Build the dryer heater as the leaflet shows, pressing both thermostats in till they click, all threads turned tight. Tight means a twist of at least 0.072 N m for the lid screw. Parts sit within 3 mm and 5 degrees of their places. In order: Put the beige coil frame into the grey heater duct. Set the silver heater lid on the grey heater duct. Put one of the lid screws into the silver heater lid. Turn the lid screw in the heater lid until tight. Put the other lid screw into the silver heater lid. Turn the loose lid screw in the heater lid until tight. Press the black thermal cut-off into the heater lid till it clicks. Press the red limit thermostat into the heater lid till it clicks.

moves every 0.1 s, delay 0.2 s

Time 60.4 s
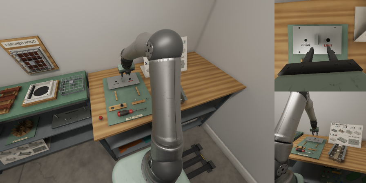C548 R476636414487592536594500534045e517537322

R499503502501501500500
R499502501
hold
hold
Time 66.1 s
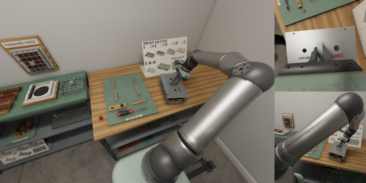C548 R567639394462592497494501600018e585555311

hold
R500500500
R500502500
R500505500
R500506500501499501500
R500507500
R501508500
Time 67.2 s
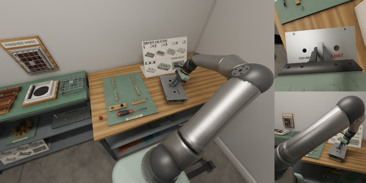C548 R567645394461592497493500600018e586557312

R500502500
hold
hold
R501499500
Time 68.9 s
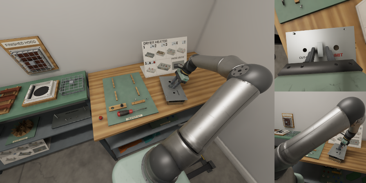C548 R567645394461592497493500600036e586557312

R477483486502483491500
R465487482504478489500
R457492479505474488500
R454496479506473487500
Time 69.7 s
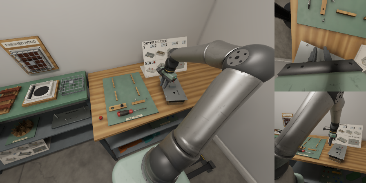C548 R540636381493600495436499577022e564537304

R449505483512472493500
R450508485513473494500
R449510486513473495500
R455513489512476496500
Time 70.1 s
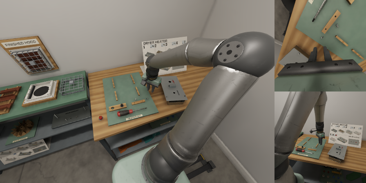C548 R517638373505599513410499543022e550529299

R463514493510480498500
R475514497506486499500
R487513500503492500500
R494509501502497501500
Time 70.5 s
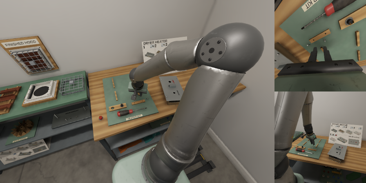C548 R499644369503595531400500510022e541528300

R499505501
R500502501
hold
hold
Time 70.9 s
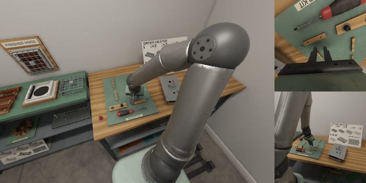C548 R497647369501594533400499505022e540528303

hold
hold
R500502501
R501504501
R501508503500499499500
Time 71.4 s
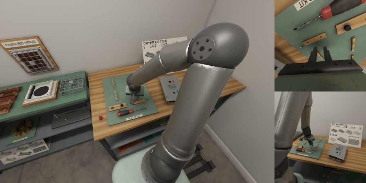C548 R497648369501594533400499506022e540529303

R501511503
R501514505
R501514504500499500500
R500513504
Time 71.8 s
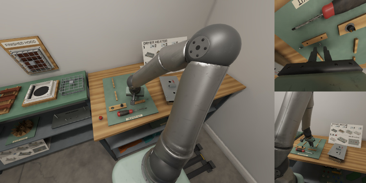C548 R497651370502594533400500505022e540530306

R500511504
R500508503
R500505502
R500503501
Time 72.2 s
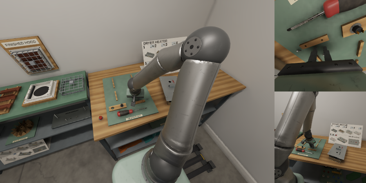C548 R498657372502594533400500504022e540533312

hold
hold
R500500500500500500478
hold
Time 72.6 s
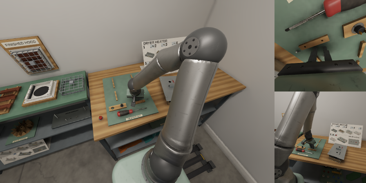C548 R498658373502594533400500504022e540534314

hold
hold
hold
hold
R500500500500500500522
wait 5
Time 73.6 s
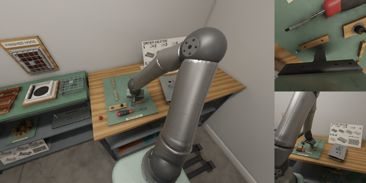C548 R497658373502594533400500504000e540534314

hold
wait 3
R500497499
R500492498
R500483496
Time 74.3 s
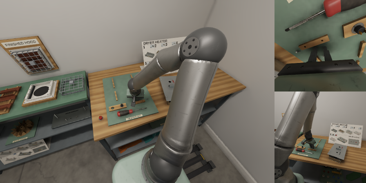C548 R497658373502594533400500504022e540534314

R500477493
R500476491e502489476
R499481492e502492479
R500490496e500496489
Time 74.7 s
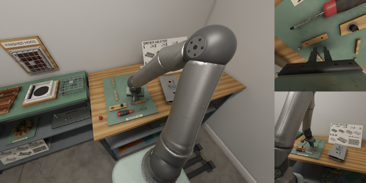C548 R498650370502594533400500504022e541529304

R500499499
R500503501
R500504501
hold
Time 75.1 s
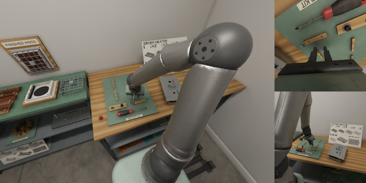C548 R497647369502594533400500504022e540528302

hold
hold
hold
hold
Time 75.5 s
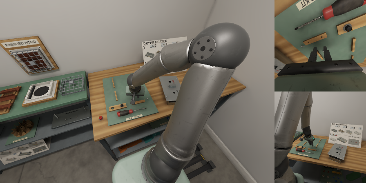C548 R497647369502594533400500504022e541528303

R499499503504500500496
R498498507508500499500
R498497510513501499500
R498497513517501499500
R497496513519501499500
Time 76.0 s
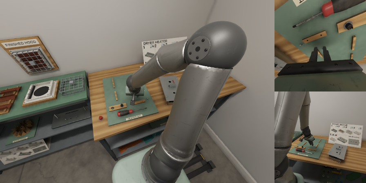C548 R497647372503590544400501505018e535527300

R497498515520501499500
R497499517522500499500
R496501516519500500500
R496503512514500500500
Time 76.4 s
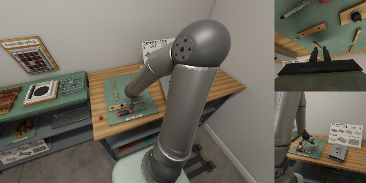C548 R496646377505576565400501506018e530527301

R498505507508500500500
R499505504
R500503502
hold
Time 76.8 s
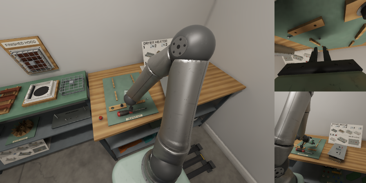C548 R495648382505563577400500506018e533533314

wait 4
R500503500500499500500
R500506501500498500500
R501509503500497500500
R501512504501496500500
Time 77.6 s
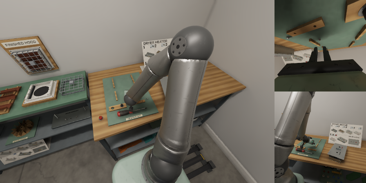C548 R495648382504563577400500505018e533533315

R500514504501496500500
R500513503500497500500
R500510503
R500507503
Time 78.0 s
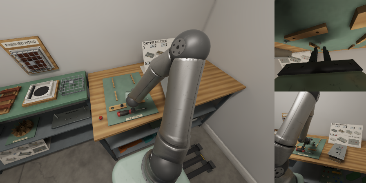C548 R495653383500563578400500500018e536538321

R500504502
R500502500
hold
hold
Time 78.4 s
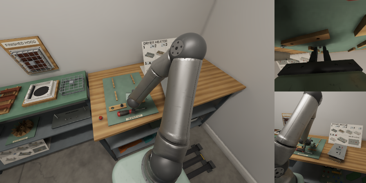C548 R495657385499563578400500499018e537541326

R500500500500500500482
hold
hold
hold
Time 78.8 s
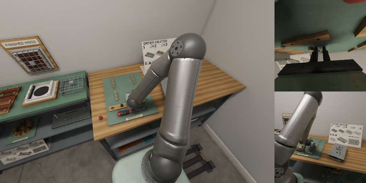C548 R495657385499563578400500499008e537541326

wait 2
R500498500
R501494500
R505489501498504500500
R511484503495509501500
R520480506491517501500
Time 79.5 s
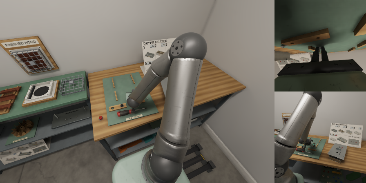C548 R496655385500563577400500500008e536538322

R530479508488524502500
R534481509486528504500e496488476
R536484509486530506500e508496490
R539487509485532508500e516502501
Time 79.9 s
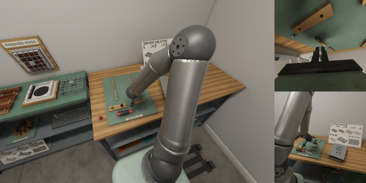C548 R506647388519574565404500528008e533531310

R542489509485535511500e522506508
R543490510485536513500
R543491511487537515500
R542493513490537517500
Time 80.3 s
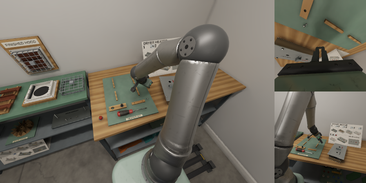C548 R521641391532587538425498566008e539531310

R541494514492537518500
R541494515495537519500
R542494517498538519500e535519507
R543495519500538520500e536519504
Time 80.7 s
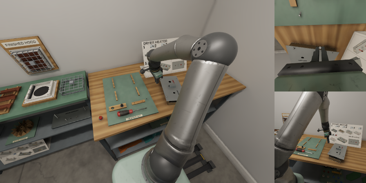C548 R542637398517598505479499598008e554540317

R543497521503538520500e533517501
R543499522506538518500e530515497
R543501522509537517500
R542504522511536515500
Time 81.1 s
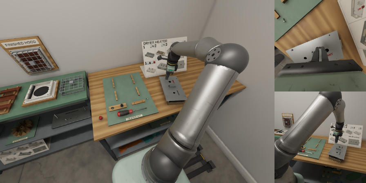C548 R558635405492600503530499595008e566546318

R539507521512533513500
R531510518511527510500
R522513512508519506500
R513513507505512503500
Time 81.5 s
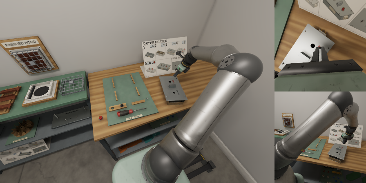C548 R578637416477592530579500562008e579552314

R506512503
R501510501
R499507500
R499503500
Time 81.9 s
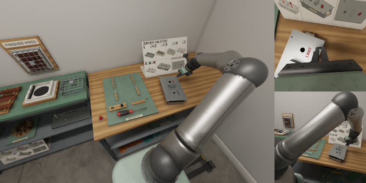C548 R583643419478589539587500549008e581554314

hold
hold
hold
hold
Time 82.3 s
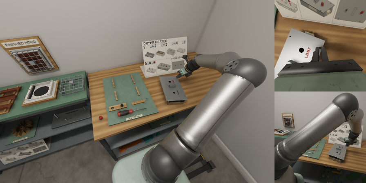C548 R583644419478589539587500550008e581554315

hold
R500501499
R499503499
R499504499500501501500
R499504499
R500504500
R500504500
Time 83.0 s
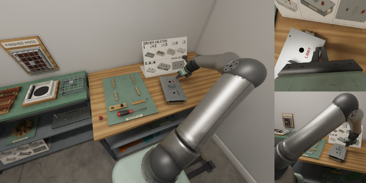C548 R583645418478589539587501549008e581554315

R500503500
R500502500
R500502500
hold
